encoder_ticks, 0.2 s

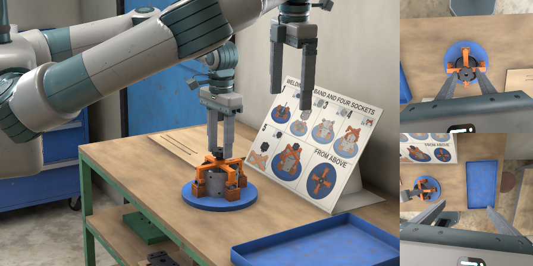R joints 127 41 -112 81 -64 98 -143, 642 -319 363, 0 0 -100, 0 -100 0, 128. L joints 99 14 -98 91 -82 84 -88, 604 -10 134, 0 1 -100, -26 96 1, 56. Torso joints 712. Camera -34 -1571 751, 33 89 -32, 94 -35 0
3491,2510,778,2972,1323,3159,423,128,3172,2202,931,3086,1117,3003,1045,56,712

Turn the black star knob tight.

3491,2509,778,2972,1323,3160,423,128,3191,2203,905,3090,1134,2978,1447,56,712
